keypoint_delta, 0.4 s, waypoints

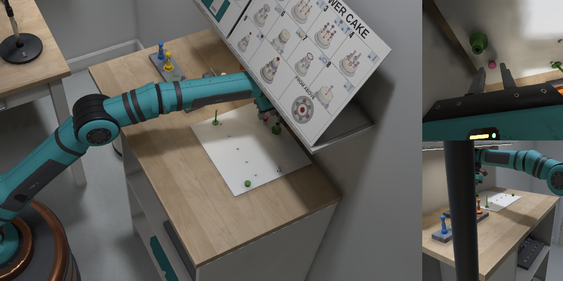R 240 1377 1174, -10 97 23, -91 0 -41, 32. Camera 1415, 3 79 61, 100 -4 0

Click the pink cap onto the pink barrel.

R499513501501500499501501499
